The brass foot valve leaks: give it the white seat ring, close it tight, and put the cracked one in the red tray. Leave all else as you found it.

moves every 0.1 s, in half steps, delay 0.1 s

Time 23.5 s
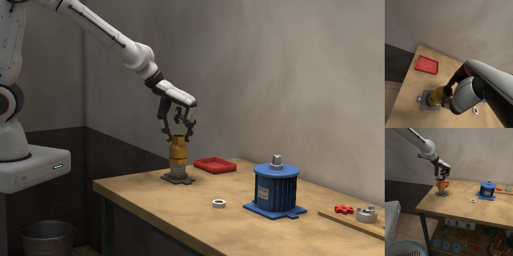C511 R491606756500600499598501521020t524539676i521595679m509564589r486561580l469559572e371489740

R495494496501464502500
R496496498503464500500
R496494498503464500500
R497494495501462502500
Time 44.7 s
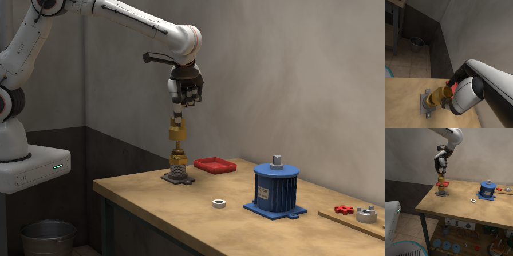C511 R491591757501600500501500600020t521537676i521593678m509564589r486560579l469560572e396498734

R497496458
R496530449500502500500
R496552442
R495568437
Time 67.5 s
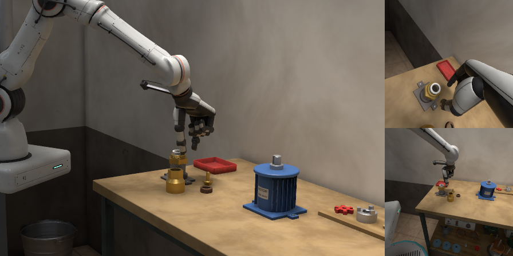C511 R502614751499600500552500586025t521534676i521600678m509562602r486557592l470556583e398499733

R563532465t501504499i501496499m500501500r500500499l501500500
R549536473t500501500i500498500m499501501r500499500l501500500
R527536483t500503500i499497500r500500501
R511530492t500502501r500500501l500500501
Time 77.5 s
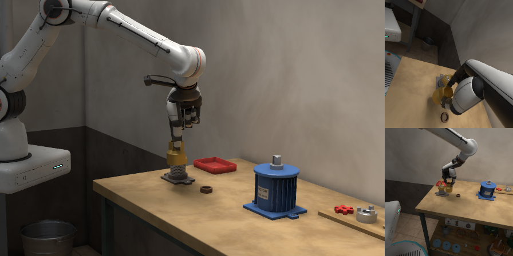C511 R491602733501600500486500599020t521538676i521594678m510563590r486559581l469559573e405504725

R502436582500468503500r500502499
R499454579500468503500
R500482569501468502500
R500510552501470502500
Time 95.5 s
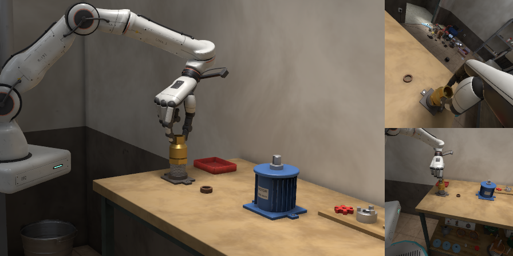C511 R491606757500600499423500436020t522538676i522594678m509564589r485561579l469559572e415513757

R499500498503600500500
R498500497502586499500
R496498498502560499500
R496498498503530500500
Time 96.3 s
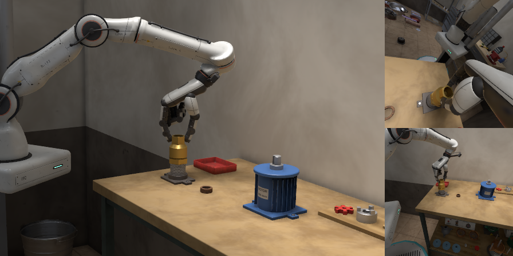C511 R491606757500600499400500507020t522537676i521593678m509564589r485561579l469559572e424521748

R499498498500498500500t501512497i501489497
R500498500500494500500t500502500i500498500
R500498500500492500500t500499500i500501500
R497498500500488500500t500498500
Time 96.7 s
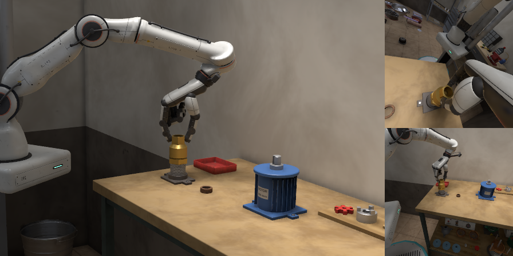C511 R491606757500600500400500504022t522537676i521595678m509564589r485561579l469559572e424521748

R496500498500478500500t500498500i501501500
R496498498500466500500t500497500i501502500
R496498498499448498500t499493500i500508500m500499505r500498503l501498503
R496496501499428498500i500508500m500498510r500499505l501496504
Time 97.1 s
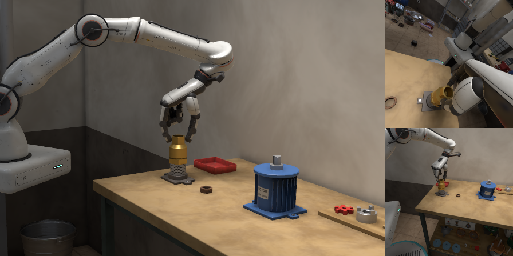C511 R491606757500600500401500483026t522534676i522597678m509564589r485561580l469559572e424521750

R498496501498412501500t500496500m500497511r501496506l501498507
R497496500498400501500i500502500m499500508r500498508l501499504
R497496500497396500500m499500506r500500505l501500503
R497494500497396500500m500500504r500500506l501500502
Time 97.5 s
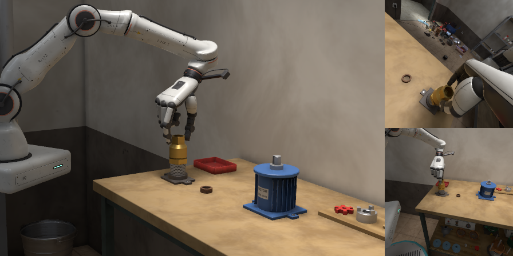C511 R491607757499600501427500432034t521528676i522605678m509561601r486557587l469556579e416514756

R498494501497396500500r500500503l500500502
R498494501499396498500r500500503l500500502
R498494501499394498500m500500501l500500503
R497496500499394498500r500500501
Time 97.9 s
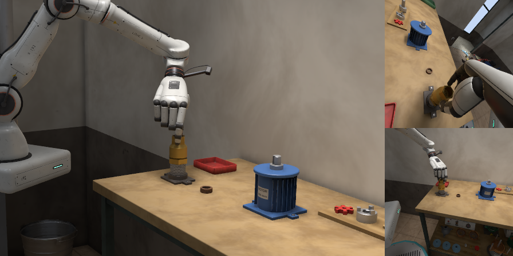C511 R491606757498600500507500400034t522528676i521605678m509561605r486557593l469556582e399501756

R496496501500398497500l501500502
R496496501500400497500
R496496501500408497500
R497496500502420496500
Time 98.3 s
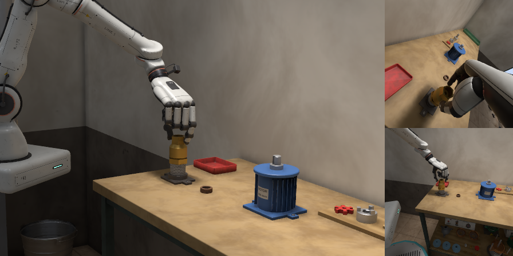C511 R491606757498600499574501433034t522528676i521605678m509561605r486557594l470556584e380492748

R497496500503428498500
R498496497503446498500
R499496498502466496500
R499496498500472497500
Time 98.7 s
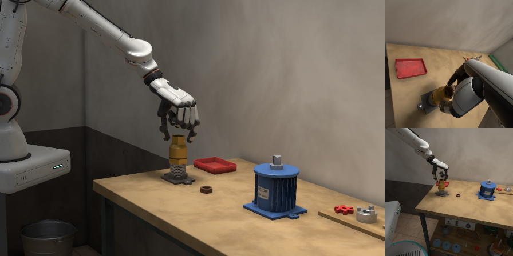C511 R491606757499600499596501471034t522528676i521605678m509561605r486557594l470556584e372489743

R499498498502472499500
R498498497503472500500
R498498497502472499500
R498496497502472499500
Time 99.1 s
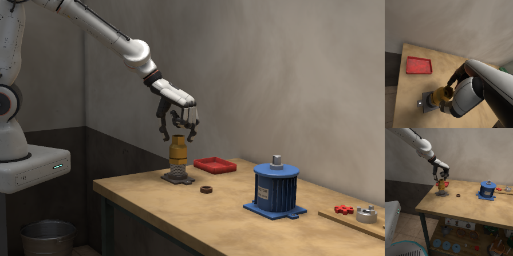C511 R491606757499600499600501495034t522528676i521605678m509561605r486557594l470556584e370489741

R498498497502472499500
R499498498502474499500
R499498498501474502500
R499498498501474502500
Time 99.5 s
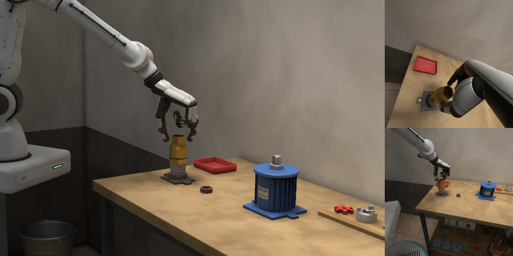C511 R491606757500600499599500513034t522528676i521605678m509561605r486557594l470556584e370489740

R499498498503474500500
R499498498503472500500
R499498498502472499500
R497498500500470500500
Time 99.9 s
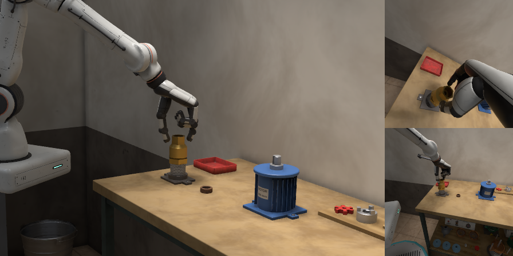C511 R491606757500600499593501536034t522528676i521605678m509561605r486557594l470556584e373489739

R498498497500460500500
R499498498501450502500
R499500498503446500500
R499500498501440502500
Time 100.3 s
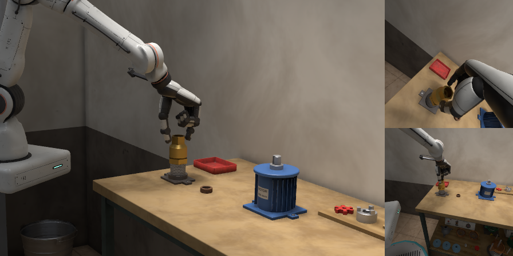C511 R491606757500600499577501564034t522528676i521605678m509561605r486557594l470556584e378490738

R498500497501426502500
R498500497501412504500
R496500498501404504500
R497502500501402504500t500503500i500496500
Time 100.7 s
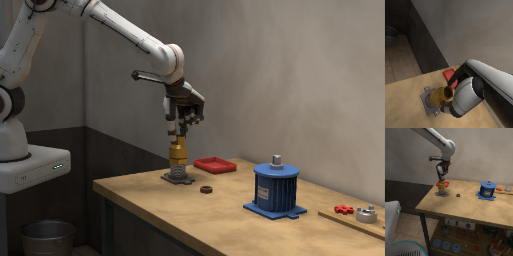C511 R492606757501600499529500596034t522528676i521605678m509561605r486557594l470556584e391495735

R498502497499408506500t500504500i500495500
R498502497499418506500t500504500i500495500
R496500498499438506500t500503500i500495500
R496500498498460504500t500503501i500495500
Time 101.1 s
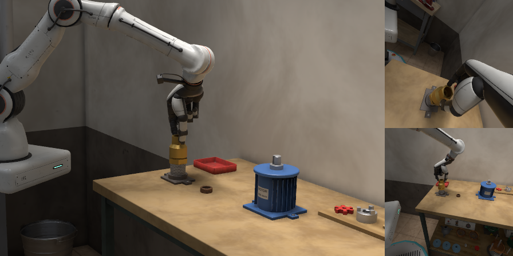C511 R492606757502600501464500593028t522532676i522600678m509561605r486557594l470556584e408506734

R496500498498480504500t500503501i500494500
Rt500504500i500494500
R496500498498502504500t500506500i500494500
R499498498498510501500t500502499i500498499
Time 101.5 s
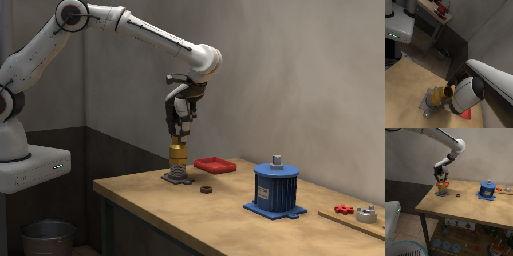C511 R491606757500600500452500588021t522535677i522595679m509561605r486557594l470556584e413509736

R499498498500528500500t501509498i501491497m500501498r500500498l500500499
R498498497500550500500t501516496i502484495m500500495r500500496l500500496
R498498497499576498500t502521495i503479494r500500496l501501496
R498496497500596497500m500500495r500500496l501501496
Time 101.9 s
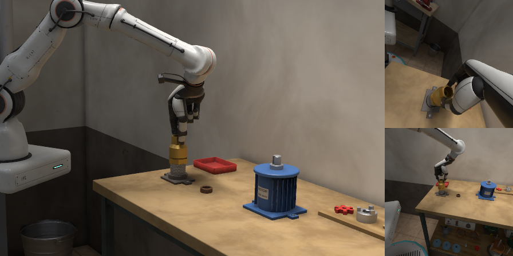C511 R492606757499600499478500598019t521537676i522594678m509562602r486557591l470556582e410506734

R495496496501604494500m500500495r500500496l501501497
R495496496501602494500m500500496r500501496l501501497
R495496496501592494500m500500496r500501496l500501497
R495496496499582496500m500500496r500501496l500501497
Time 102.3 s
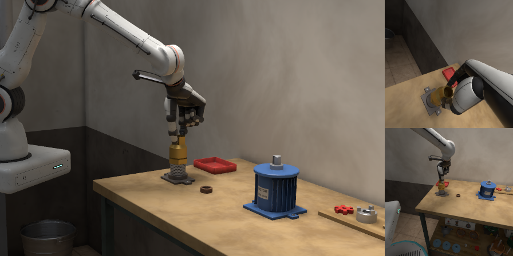C511 R492606757498600500551501586019t521538677i523594678m509562596r486558586l470557577e391495735

R493496497499572496500m500500496r499501496l500501497
R493496497499554496500t503519495m500501496r499501496l500501497
R494496499498540497500
R494496499498536497500m500502498r500502498l500501498
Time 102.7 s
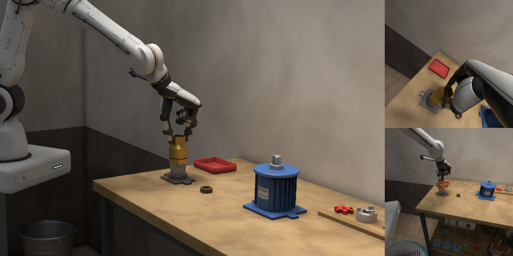C511 R491606757499600501585501553019t521538676i522594678m509563591r486559581l469559573e378491738

R494496499498534497500
R494496499499534498500
R494496499499532498500
R494496499499530498500
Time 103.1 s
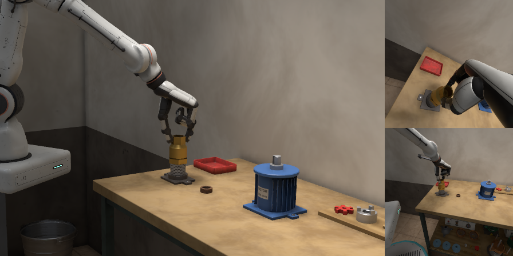C511 R491607757499600500596500529020t521539676i522594678m509564589r486560579l469560572e373489739

R496496501499528498500
R496496501500528500500
R496496501500528500500
R496496501497526500500
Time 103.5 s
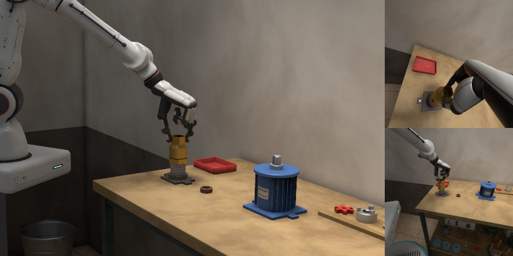C511 R491607757500600501599500511019t521539676i522594678m509564589r486560579l469560572e370489740

R494496502497526500500t504518495i502479494r499501500
R496496501500526500500
R496496501500530500500
R496496501500538500500
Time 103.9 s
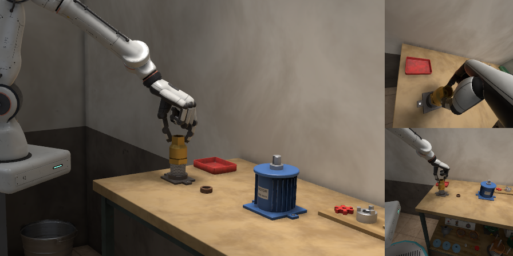C511 R491607757500600500600500491019t521539676i521595678m509564589r485561579l469560572e370489741

R495496503497546500500
R497494502497548500500
R497494502499550498500
R497496502500564500500
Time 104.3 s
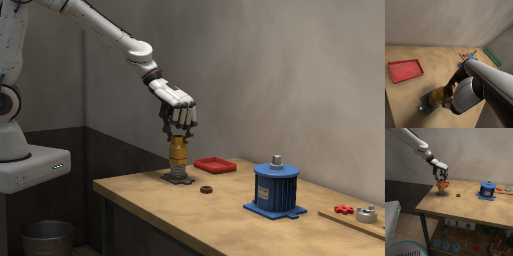C511 R491607757500600500592500460019t522539676i521595678m509564589r485561580l469560572e372489743

R498496504500584500500
R498496504498596501500
R498496504498600501500
R500496503500600503500
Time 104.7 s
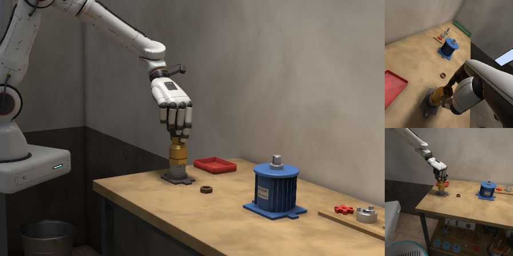C511 R491607757501600500546500411019t522539676i521595678m509564589r485561580l469560572e383493749

R500496503501604502500
R500496503501606502500
R500498503501604502500
R498498501501606502500
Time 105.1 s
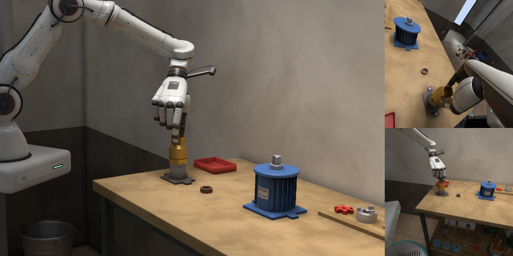C511 R491607757501600500470500405019t522539676i521595678m509564589r485561580l469560572e402503757

R498498501501606502500
R500498500503606500500
R499498498504608499500t500517496
R499498498503598500500
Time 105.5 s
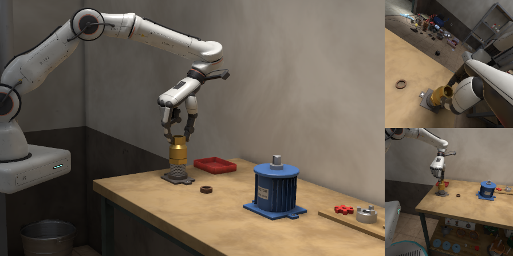C511 R491607757500600499415500447019t523539676i521595678m509564589r485561580l469560572e419517755

R499498498503580500500
R497498500503556498500
R497498500503526498500
hold
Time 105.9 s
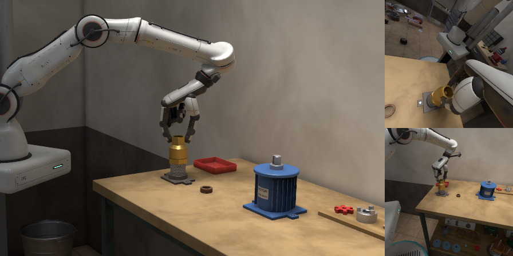C511 R491607757500600499400500506020t522538676i521594678m509564589r485561580l469560572e424522748

hold
R497498500500498500500t501509498i502489498
R497498500500496500500t500499500i500499500
R496498498500492500500i500501500
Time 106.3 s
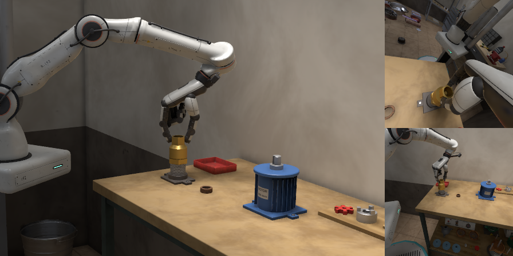C511 R491607757500600500400500506020t522538676i521594678m509564589r485561580l469560572e424522748

R496498498502488499500t500499500i500501500
R497498500500478500500t500499500i500502500
R496498498500464500500t500498500i500503500
R497498500500446500500t499491500i500509500m500498506r500497504l501498504
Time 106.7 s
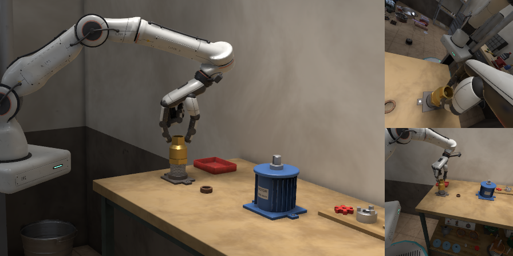C511 R491607757500600500400500492024t522535677i521597678m509564589r485561580l469560572e424521749

R497496500497428500500t499492500i500507500m500499508r501496505l500498504
R497496500497410500500t499495500m500500508r500500507l501497508
R497496500497398500500m499500508r500499505l500499505
R497496500497392500500m499499507l500500504
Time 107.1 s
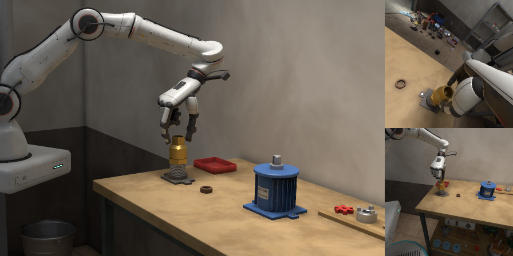C511 R491607757500600501421500439035t521527677i521604678m509563598r486559586l469556579e419517754

R498494501497392500500t500501500m500500503r500500503l501500502
R498494501497392500500m500500503r500500503l501500502
R497494500497392500500r500500503l501500502
R497496500499394498500r500500503l500500502
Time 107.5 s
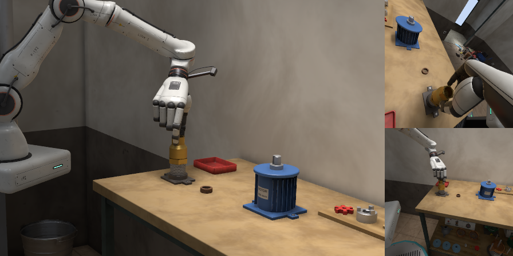C511 R491607757499600500481500402034t521528677i521605678m509562603r486558590l469557582e403504757

R498496501500396497500r500500503
R497494502500402497500l501499501
R496494501500402497500l501499501
R496496498500410497500
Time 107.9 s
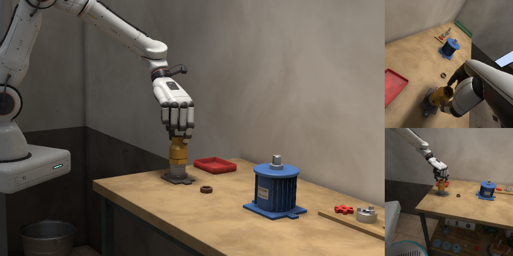C511 R491607757498600500563501422034t521528677i521605678m509562605r486557594l470556584e384493750

R496496498500424497500
R497498500500432497500
R497496500503442498500
R498496497503460498500
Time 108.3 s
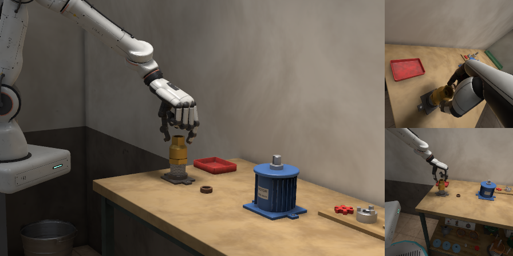C511 R491607757499600499595501469034t521528677i521605678m509562605r486557594l470556585e373489743

R499496496503470498500
R500498497502474499500
R499496498502474499500
R498496497502474499500
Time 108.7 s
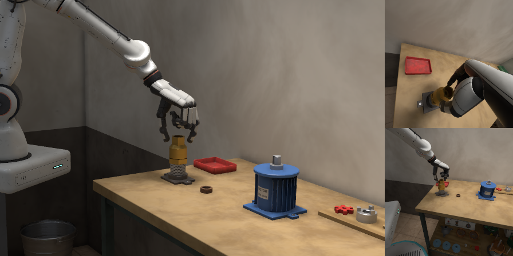C511 R491607757499600499600501492034t521528677i521605678m509562605r486557594l470556585e371489741

R498498497502474499500
R498498497502474499500
R499498498500474500500
R499498498500474500500
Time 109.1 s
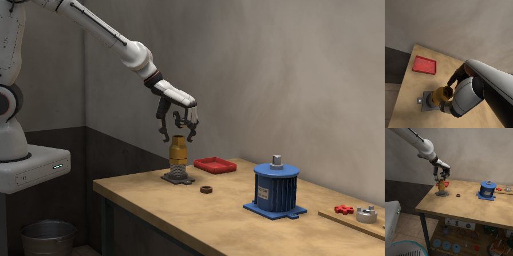C511 R491607757500600499599500512034t521528677i521605678m509562605r486557594l470556585e370489740

R499500498503474500500
R499498498503472500500
R499498498501472502500
R499498498500472500500
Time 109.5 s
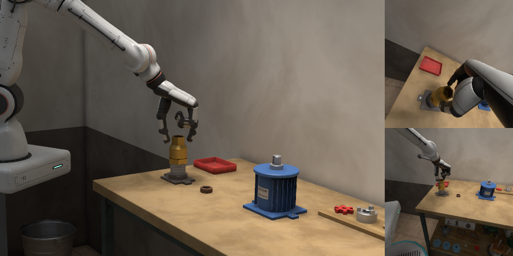C511 R491607757500600499595500532034t521528677i521605678m509562605r486557594l470556585e372489739

R499498498502472499500
R496498498503472500500t500502500i500497500
R496500498501462502500t500505500i500494500
R499498498500448500500t500505500i500494500
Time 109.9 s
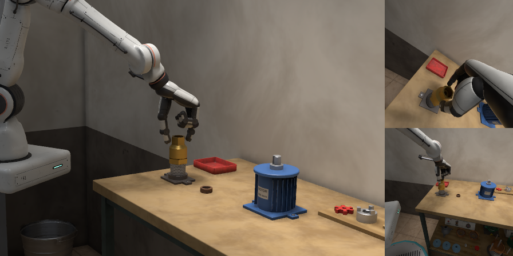C511 R491607757500600499585500553032t521529677i521604678m509562605r486557594l470556585e376490738

R499500498501444502500t500505500i500494500
R499500498501450502500t500504500i500494500
R499500498501462502500t500504500i500494500
R496498498501480502500t500499500i500493500
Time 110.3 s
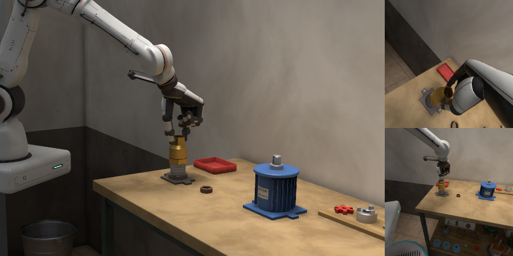C511 R492606757501600499559500581023t521535677i522596679m509562605r486557594l470556585e384492736

Rt500499500i500497500
Rt500507499i500492498m500500499r500500499l500500499
R496500498t501516496i502484495m500500496r500500496l500500496
R496500498500506500500t502523494i503477492m500500495l501501496
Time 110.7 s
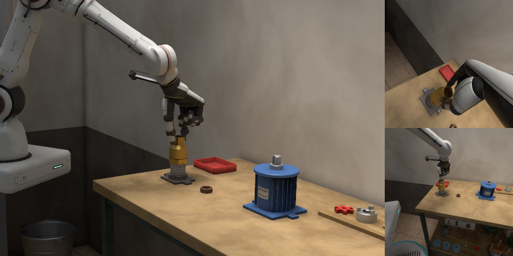C511 R492606757500600500554500584022t521535677i522594679m509562605r486557594l470556584e387493736

R496498498500520500500m500500495r500500496l501501496
R496498498500534500500m500500496r500500496l501501496
R496498498500546500500m500500496r500500496
R496496498499552498500m500500496r500501496l500501497
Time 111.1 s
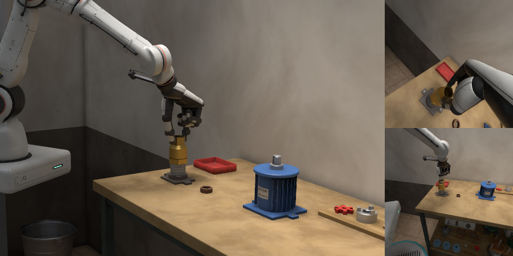C511 R492607757499600500569501573019t521538676i521593678m509562598r486557587l470557578e384492736

R496496498500554497500m500500496r500501496l500501497
R496496498500548497500m500500496r500501496l500501497
R496496498499538498500m500500496r500501496l500501497
R497496500499530498500
